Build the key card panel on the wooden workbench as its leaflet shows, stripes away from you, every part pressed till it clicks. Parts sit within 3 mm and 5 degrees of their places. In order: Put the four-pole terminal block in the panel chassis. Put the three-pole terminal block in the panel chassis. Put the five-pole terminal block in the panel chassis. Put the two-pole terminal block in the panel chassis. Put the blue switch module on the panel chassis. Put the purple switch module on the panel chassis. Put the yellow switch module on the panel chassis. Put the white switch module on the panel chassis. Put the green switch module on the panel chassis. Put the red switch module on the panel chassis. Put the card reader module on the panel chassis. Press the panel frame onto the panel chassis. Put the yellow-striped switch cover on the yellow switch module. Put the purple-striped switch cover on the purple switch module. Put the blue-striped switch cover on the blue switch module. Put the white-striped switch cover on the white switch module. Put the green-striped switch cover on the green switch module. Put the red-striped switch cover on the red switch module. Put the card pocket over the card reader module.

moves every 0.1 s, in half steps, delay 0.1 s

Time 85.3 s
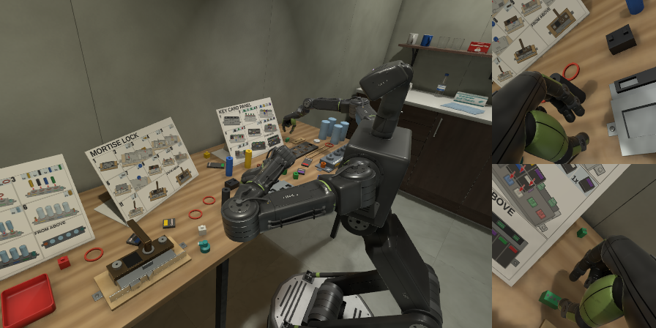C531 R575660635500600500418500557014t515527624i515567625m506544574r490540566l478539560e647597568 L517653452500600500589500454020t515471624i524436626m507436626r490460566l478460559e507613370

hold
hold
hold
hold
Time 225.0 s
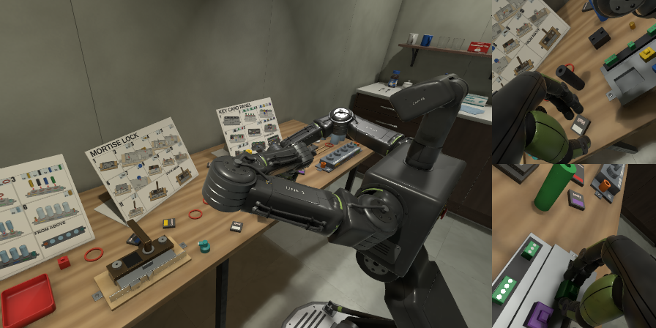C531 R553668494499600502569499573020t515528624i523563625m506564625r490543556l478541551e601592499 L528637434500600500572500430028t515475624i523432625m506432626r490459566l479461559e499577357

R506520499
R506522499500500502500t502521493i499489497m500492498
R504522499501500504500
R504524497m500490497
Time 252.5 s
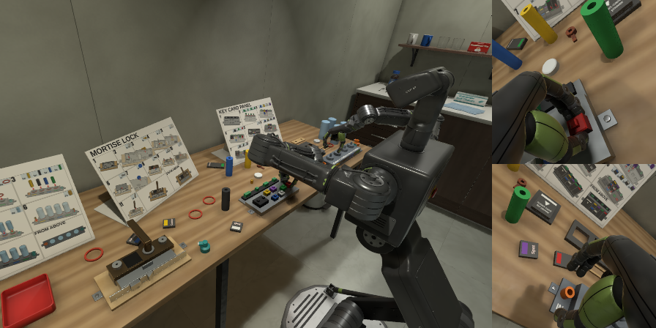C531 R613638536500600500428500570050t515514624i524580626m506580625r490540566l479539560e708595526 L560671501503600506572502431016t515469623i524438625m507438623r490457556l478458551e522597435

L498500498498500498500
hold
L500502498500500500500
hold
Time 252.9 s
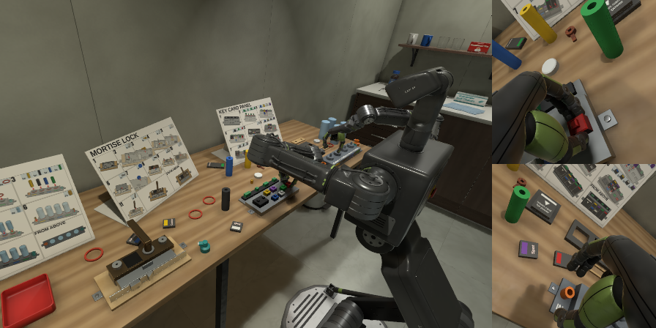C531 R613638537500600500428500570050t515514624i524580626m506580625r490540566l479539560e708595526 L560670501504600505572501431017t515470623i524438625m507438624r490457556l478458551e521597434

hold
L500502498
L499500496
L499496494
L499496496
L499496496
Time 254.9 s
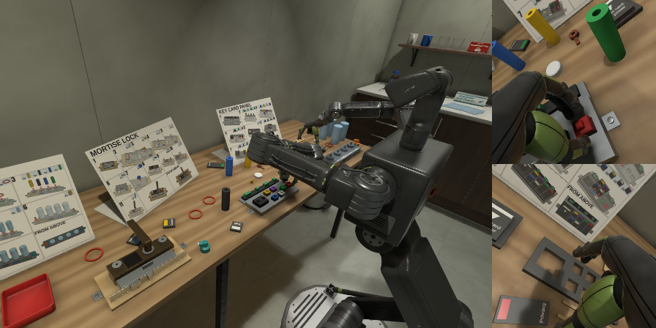C531 R591650580500600499428501570096t515489623i524605625m507605625r490540566l479539560e678588539 L559665501504600505572501431028t515475624i524432625m507432625r490460562l478460556e520593432

R465534568e435514513 L453460461r500500502
R473542548502502502500 L436474446498500500500r500500502
R485542526 L426480437496500503500r500500502l501500501e461480420
R495534507 L424482436496500503500e466480415
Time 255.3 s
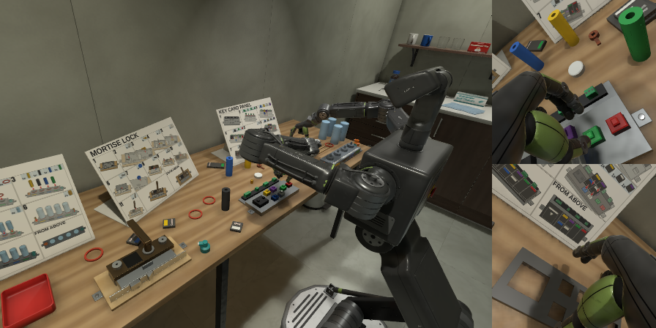C531 R584659594500600499429501570096t515489623i524605625m507605625r490540566l479539560e667592542 L548658492503600504572500431028t515475625i524432625m507432625r490460565l478460558e512587417

R502518500502500500500 L426482435496500503500e469484408
L426484437496500503500l500501501e475488407
L430484445
L439486451498500500500
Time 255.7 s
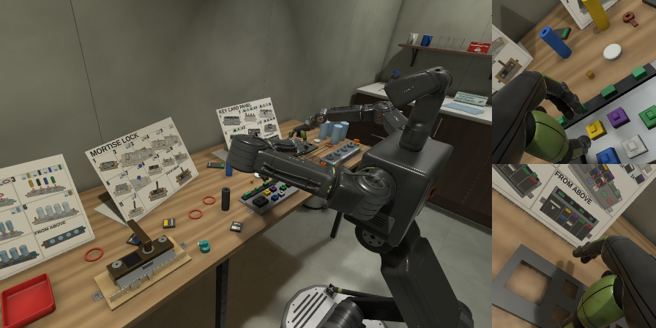C531 R584662594500600500429500570096t515489623i524605625m507605625r490540566l479539560e666593542 L531655478501600501572500431028t515475625i524432625m507432625r490460566l479461559e506585397

L453490461496500503500
L470494471
L485496487
hold
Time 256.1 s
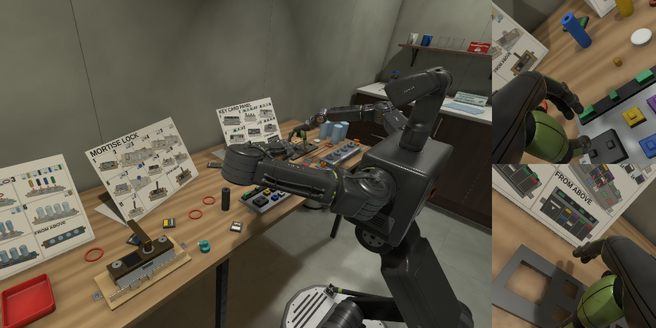C531 R584662594500600500429500570096t515489623i524605625m507605625r490540566l479539560e666593542 L522653471500600500572500431028t515475625i524432625m507432625r490460566l478461559e505585388

L500498498500500500500
hold
R499498496
R500508498
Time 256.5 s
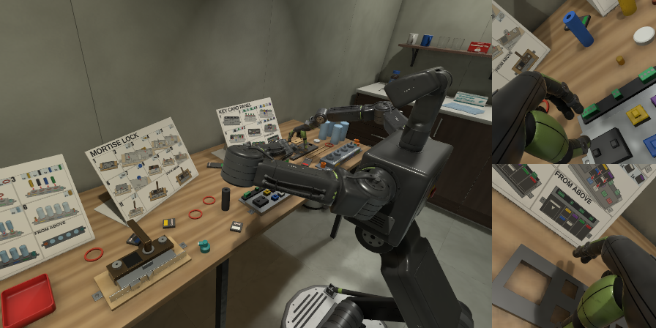C531 R584662594500600500429500570096t515489623i524605625m507605625r490540566l479539560e666593542 L522653471500600500572500431028t515475625i524432625m507432625r490460566l478461559e505585388

R502522500
R502530500
R502534500
R502534498
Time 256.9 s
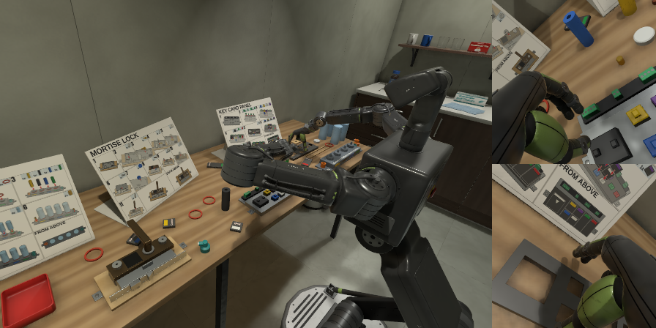C531 R584669595500600500429500570096t515489623i524605625m507605625r490540566l479539560e665596542 L522653471500600500572500431028t515475625i524432625m507432625r490460566l478461559e505585388

R502528498
R500520498
R500512498
hold
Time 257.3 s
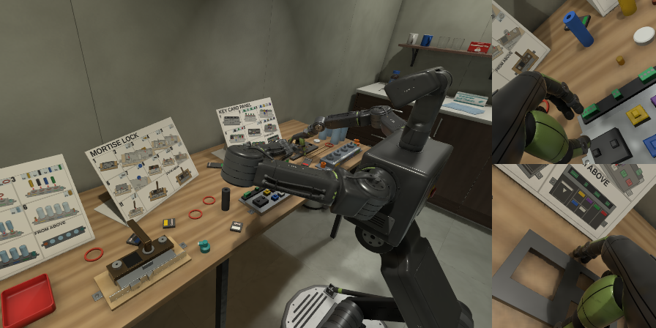C531 R584675595500600500429500570096t515489623i524605625m507605625r490540566l479539560e664599542 L522653471500600500572500431028t515475625i524432625m507432625r490460566l478461559e505585388

hold
Rt500508501i500495501m500494500
Ri500489501m500489500
Rt500507501i500494501
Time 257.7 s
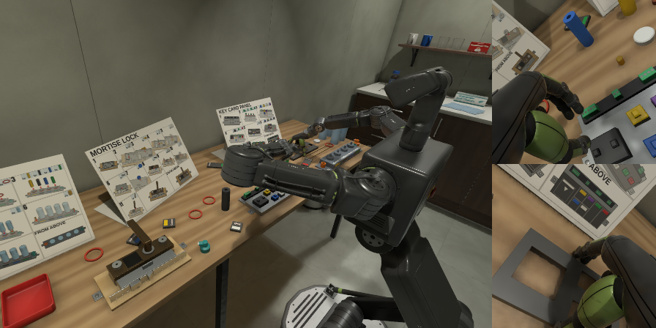C531 R584675595500600500429500570090t515494624i524599626m506600625r490540566l479539560e664599542 L522653471500600500572500431028t515475625i524432625m507432625r490460566l478461559e505585388

Rt500500501i500501500m499500500
Rt500511502i499499501m500499500r500500499l500500499
Rt501520502i499493501m500494500r500500497l500500497
Rt501526501i499488502m500489500
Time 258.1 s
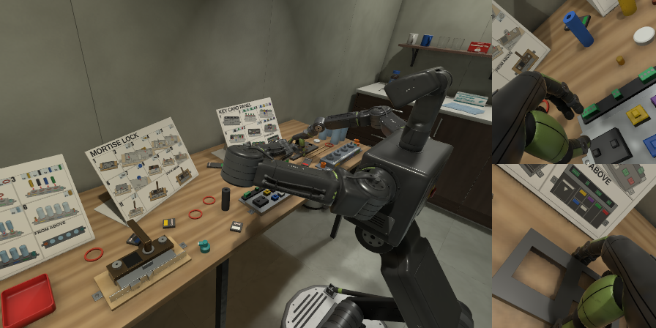C531 R584675595500600500429500570088t515497625i524600626m506599625r490540565l479539559e664599542 L522653471500600500572500431028t515475625i524432625m507432625r490460566l478461559e505585388

Rt501523501m500487500r500500497l501500497
Rt500522501r500500497
R499498496i500487502r500500497l501501498
Rr500500497l500500498
R501494496 L499496494
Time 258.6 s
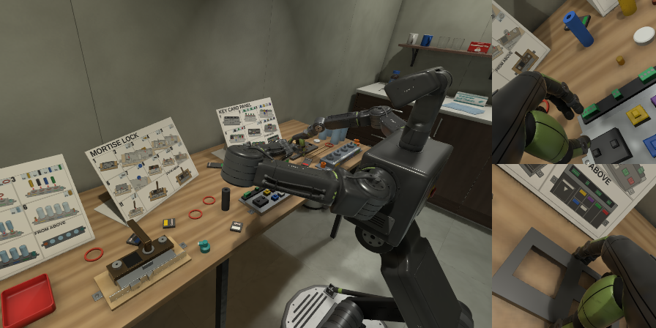C531 R584675595500600500429500570087t515497625i524599626m506599625r491540561l479540555e664599542 L522653471500600500572500431028t515475625i524432625m507432625r490460566l478461559e505585388

R502480498i499488502r500501497l500500498 L486490482
R500460498e502482500 L471482467
R499436496e508470498 L453472450e505492425
R501420494r499501499l500501498e514468497 L440466435e512494406
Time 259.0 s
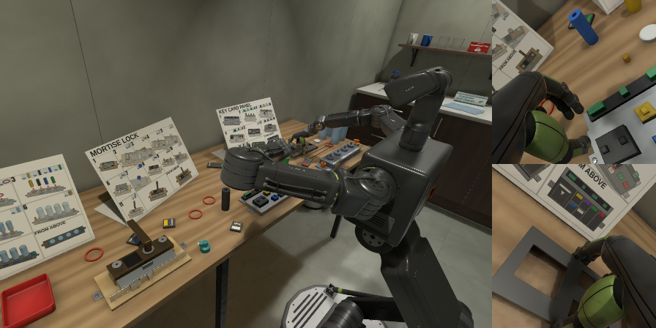C531 R584670595500600500429500570087t515497625i524599626m507599625r491541558l479540553e665595542 L517650466500600500572500431028t515475625i524432625m507432625r490460566l478461559e506584377

R503406485e522464496 L434462428e518502396
R504406469e529462492 L434464428500502500500
R508424439r500501499l500501499 L437464433
R513452412 L443468442
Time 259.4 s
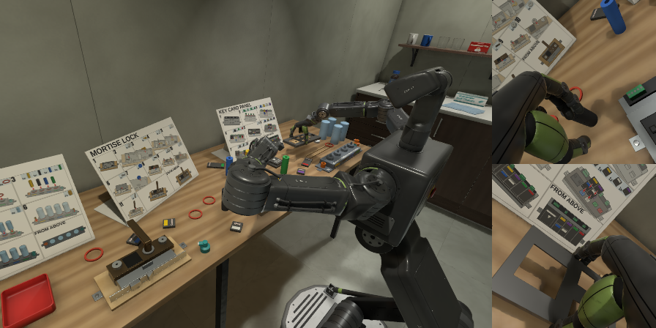C531 R584650590500600500429499570087t515497625i524599626m506599625r490541557l478541551e672587540 L503643451500600500572500430028t515475625i524432625m507432625r490460566l478461559e510586356

R516476397 L456474456
R515488391 L471482469
R517498391 L486490482
R515502393e523496493
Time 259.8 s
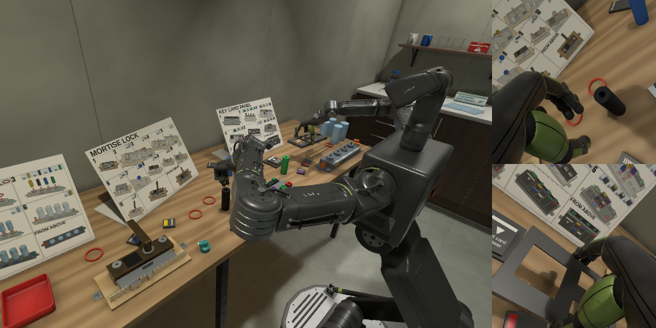C531 R587645567500600501429499570087t515497625i524599626m506599625r490542556l478542551e682586538 L494638442501600500572500430028t515475625i524432625m507432625r490460566l478461559e513588348

R513504391e513492495
R506506391
R498506390
R490504390
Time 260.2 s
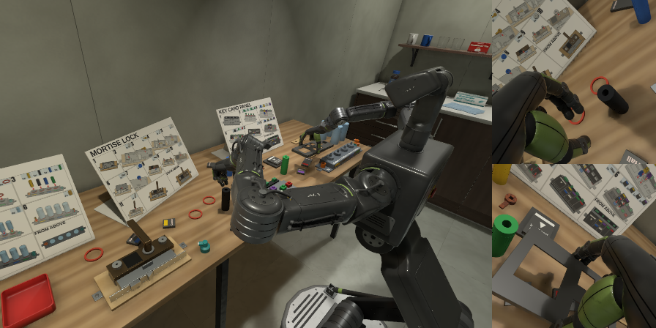C531 R589647543500600501429499571087t515497625i524599626m506599625r490542556l478542551e682585538 L494638442500600500572500430028t515475625i524432625m507432625r490460566l478461559e513588348

R479504394e435480511
R469506398e412474510
R458506402500498498500e393476505
R448506406e379480498
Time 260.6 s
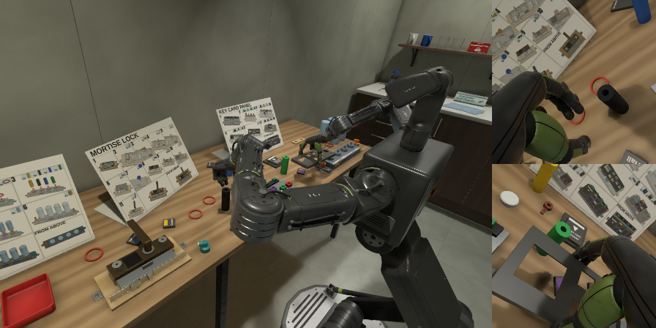C531 R583648520500600501429499570087t515497625i524599626m506599625r490542556l478542551e663581540 L494638442500600500572500430028t515475625i524432625m507432625r490460566l478461559e513589348

R439504412e371484487
R432504418e373490477
R426504425e377496466
R423504430e385502458
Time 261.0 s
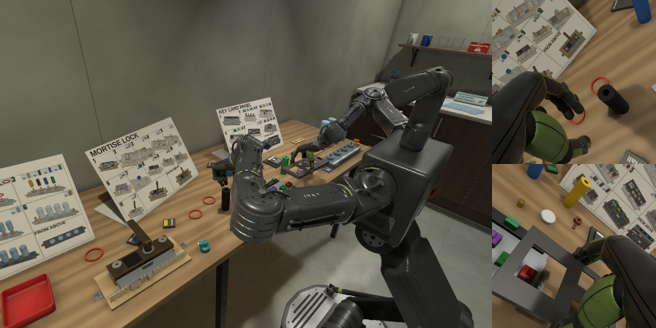C531 R568650501500600500428500570087t515497625i524599626m506599625r490542556l478542551e635578535 L494638442500600500572500430028t515475625i524432625m507432625r490460566l478461559e513589348

R419504433e395506454
R417508435e401510447
R418508437e408514441
R422512438e416520437
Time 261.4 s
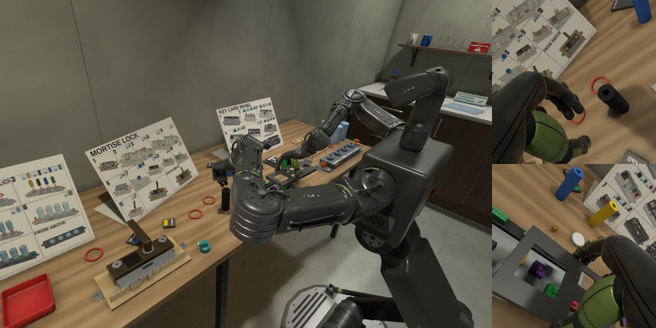C531 R550652486501600500428500570087t515497625i524599626m506599625r490542556l478542551e612580524 L494638442500600500572500430028t515475625i524432625m507432625r490460566l478461559e513588348

R429522443e429524443
R442534455500498502500e443530450
R469538476
R492536491
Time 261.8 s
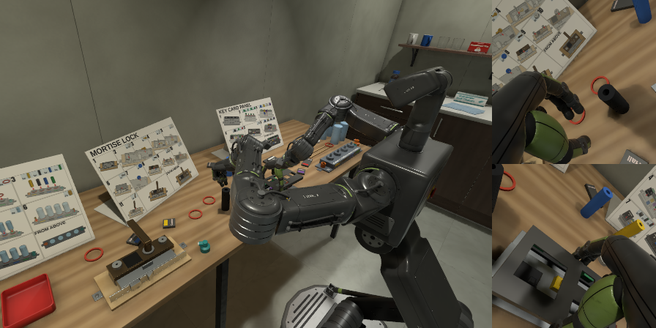C531 R535658474501600500428500569087t515497625i524599626m506599625r490542556l478542551e600586514 L494638442500600500572500430028t515475625i524432625m507432625r490460566l478461559e513588348

R502522502
hold
hold
hold
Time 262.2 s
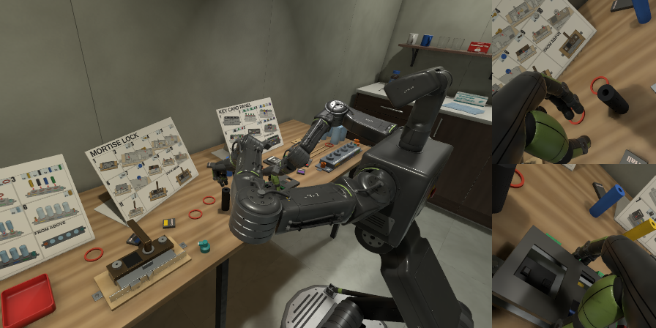C531 R534662474500600500428500569087t515497625i524599626m506599625r490542556l478542551e599588513 L494638442500600500572500430028t515475625i524432625m507432625r490460566l478461559e513588348

hold
hold
R504498501 L504496501
R505498503 L505496503
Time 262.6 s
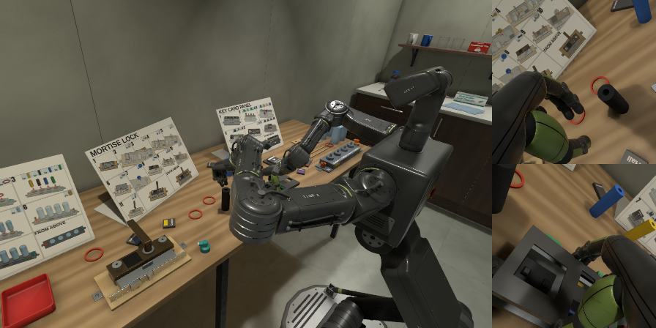C531 R534662474500600500428500569087t515497625i524599626m506599625r490542556l478542551e599588514 L494638442500600500572500430028t515475625i524432625m507432625r490460566l478461559e513588348

hold
L504498501
hold
hold
R504498499502502500500
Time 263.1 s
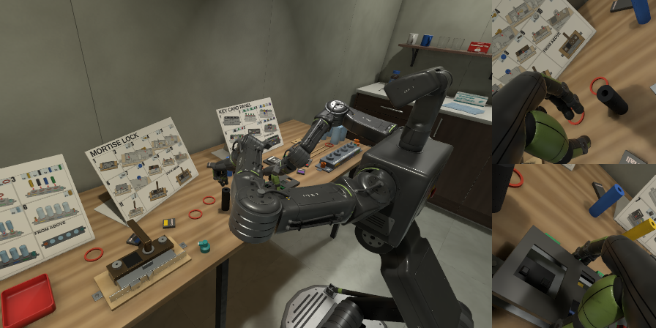C531 R535662475500600500428500569087t515497625i524599626m506599625r490542556l478542551e600588514 L494638443500600500572500430028t515475625i524432625m507432625r490460566l478461559e513588349

R504502497505502497500
R501506496507500494500e487514486
R501506496509500494500e487524488
R504506497507502496500t501521501m499488500r500501500
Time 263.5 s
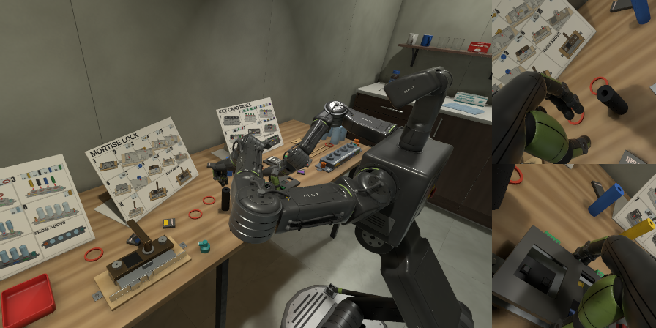C531 R535664474503600504428499570087t515497625i524599626m506599625r490542556l478542551e597591512 L494638442500600500572500430028t515475625i524432625m507432625r490460566l478461559e513588349

R504508499e495522497
R504508499e498526500
R502508500e501528504
R502506500e500526502
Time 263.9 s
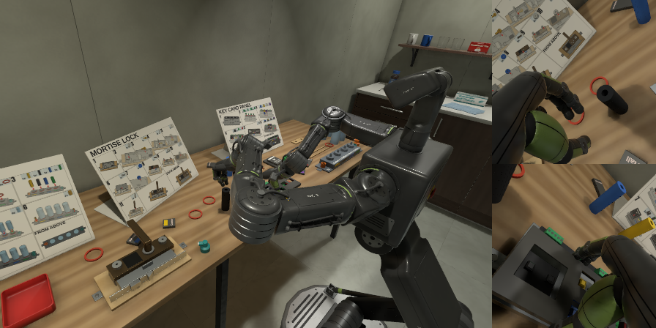C531 R535666474504600506429498571087t515497625i523598626m506598625r490543556l478542551e597596512 L494638443500600500572500430028t515475625i524432625m507432625r490460566l478461559e513588349

R502508500e500522502
R502508502e500520502
R502508502e500522502 Le500502498
R504508499e502526502
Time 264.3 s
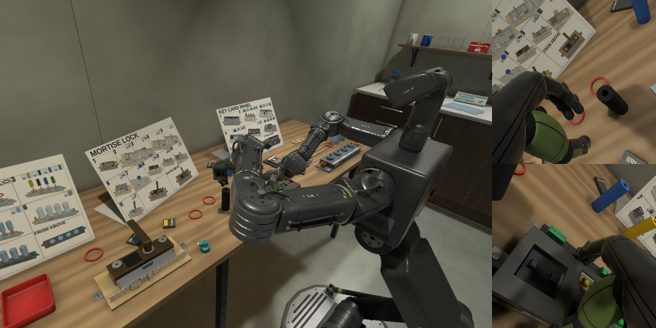C531 R535668474504600506429498571087t515497625i523598626m506598625r490543556l478542551e598601512 L494638443500600500572500430028t515475625i524432625m507432625r490460566l478461559e513589349

R502506500e502522502
R502508500e502520502
R504508499e502524500
R504510499e502522500
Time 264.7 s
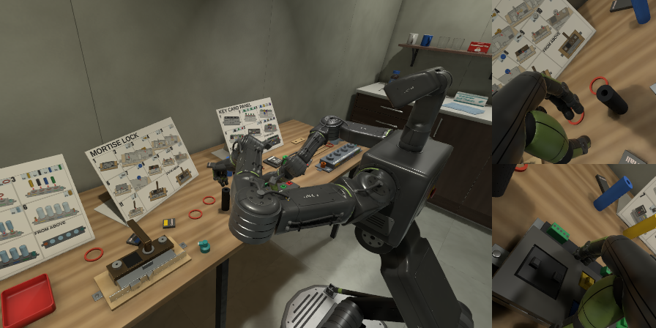C531 R535670474504600506429498571087t515497625i523598626m506598625r490543556l478542551e598606513 L494638443500600500572500430028t515475625i524432625m507432625r490460566l478461559e513589349

R504514499e502524498
R504496499e497498496
hold
hold
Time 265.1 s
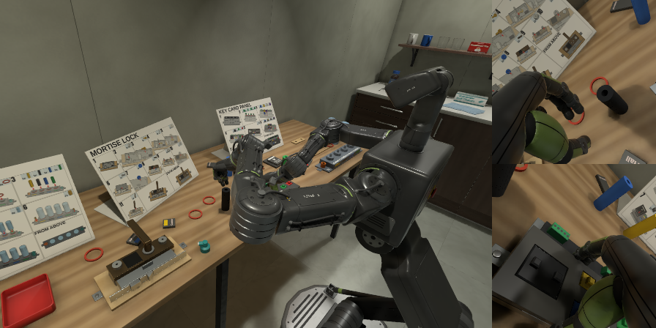C531 R535669474504600506429499571087t515496624i523598626m506598625r490543556l478542551e598606513 L494638442500600500572500430028t515475625i524432625m507432625r490460566l478461559e513588349

L504496499
hold
hold
Rt500514501i500493501m500493500
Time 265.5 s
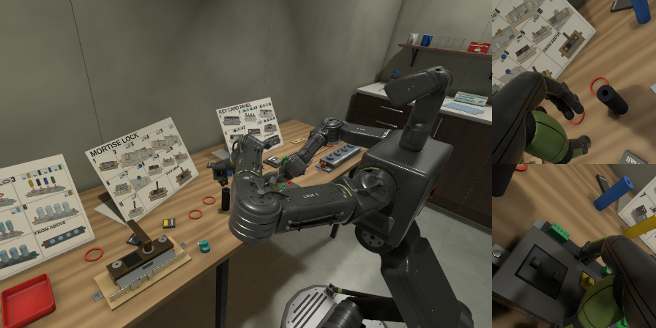C531 R535670474504600506429499571087t514496624i524599626m506599625r490543556l478542551e598606513 L494638442500600500572500430028t515475625i524432625m507432625r490460566l478461559e513588349

Rt500503500i500498500m500498500
R504500499500500500500t500498500i500501500m500502500
Rt500497500i500503500m500503500
Rt500497500i500503500m500503500
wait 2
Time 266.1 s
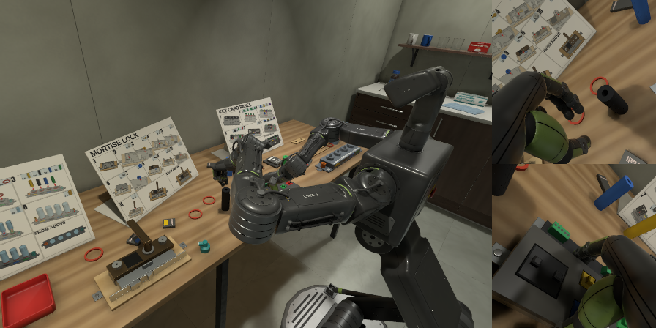C531 R535670474504600506429499571095t514492624i524603625m506602625r490543556l478542551e598606513 L494638442500600500572500430028t515475625i524432625m507432625r490460566l478461559e513588349

Rm500501500
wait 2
R502486500
R502476500
R502474500t500499500r500499501l500499501
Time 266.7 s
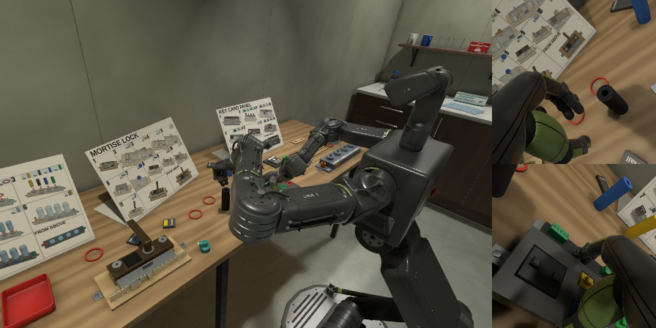C531 R535667474504600506429499571096t514492624i524603625m506603625r490543556l478542551e598605513 L494638442500600500572500430028t515475625i524432625m507432625r490460566l478461559e513588349

R504478501t501506500i500495500m500494500r500497510l501497509
R512486510498500500500t501513500i500489500m500488500
R520494520495500503500i500489500m500488500
R526498525495500505500t500505500i500491500m500495500
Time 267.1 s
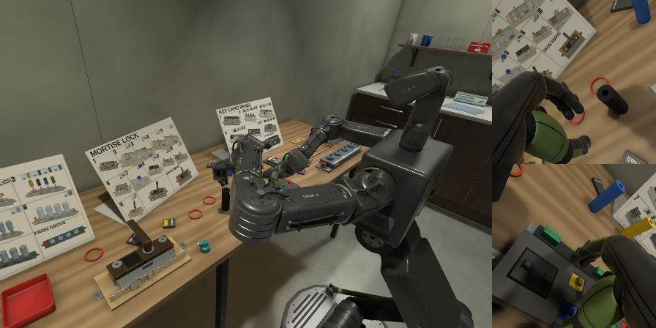C531 R537665476503600504429499571074t515503624i524592626m506592625r490540566l479539559e601604516 L494638442500600500572500430028t515475625i524432625m507432625r490460566l478461559e513588349

R525498523495500503500t500503500i500496500m500495500
R525498522495500503500t500505500i500501500m500498500
R522498520495500503500t500510500i500499500m500497500r500501498l500501498e528496527
R515498513t499500500r500501500l500501500
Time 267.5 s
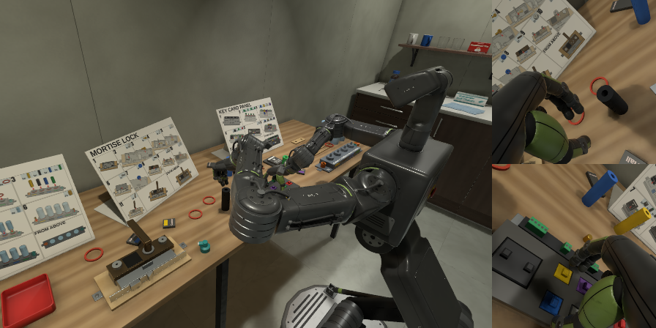C531 R542665481500600500429500570065t515509624i524590626m506589625r490540565l479539559e608604523 L494638442500600500572500430028t515475625i524432625m507432625r490460566l478461559e513588349

R507498505t500497500r500500501l500500501
hold
hold
hold
R502502500500500502500
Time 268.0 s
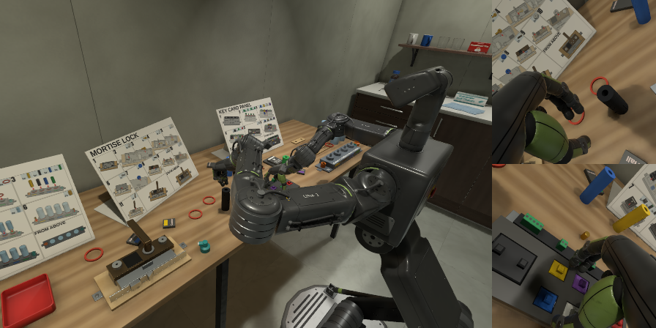C531 R542665481501600500429500571066t515506624i523588626m506588625r490540566l479539560e608604523 L494638442500600500572500430028t515475625i524432625m507432625r490460566l478461559e513588349

R502508500
R502510500
R502510500
R504510499
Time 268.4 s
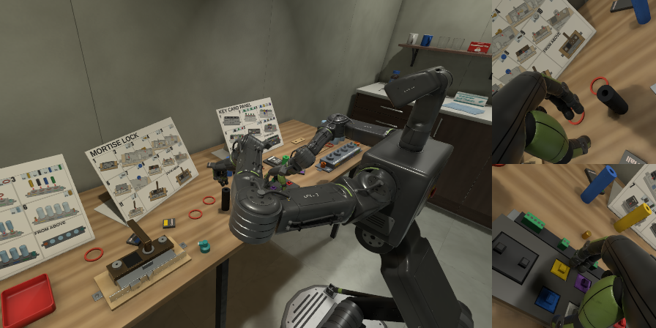C531 R542666481500600500429499571066t515506624i523587626m506587625r490540566l479539560e608605523 L494638442500600500572500430028t515475625i524432625m507432625r490460566l478461559e513588349

R504514499
R504518499
R504524499m501501501
R504528499i501501500
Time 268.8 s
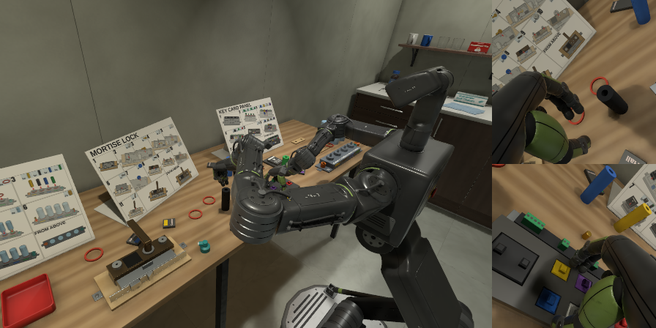C531 R542667481499600501429499571066t515506624i523587626m506587625r490540566l479539560e608606523 L494638442500600500572500430028t515475625i524432625m507432625r490460566l478461559e513588349

R506532499
R502500500
Rm502502501
R500502502
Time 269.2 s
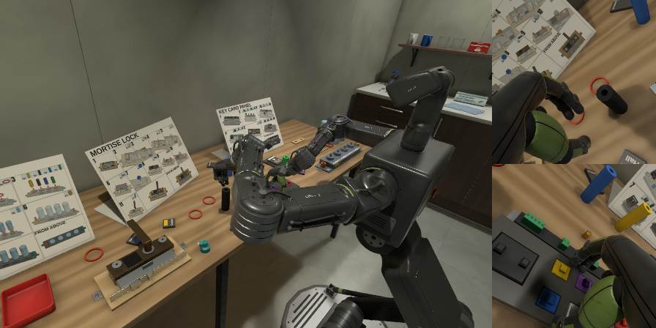C531 R542666481500600500429500571067t515506624i524588626m507588626r490540566l479539560e608606523 L494638442500600500572500430028t515475625i524432625m507432625r490460566l478461559e513589349

Rm500501500
R506500499
hold
R504496499
